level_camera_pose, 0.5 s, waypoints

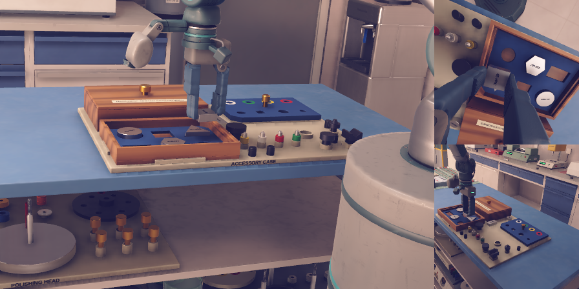R -15 373 1267, 1 100 -1, -91 0 -41, 39. Base. Camera 455, 3 33 94, 100 -8 0
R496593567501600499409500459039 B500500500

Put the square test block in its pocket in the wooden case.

R476600568499600499406499465028
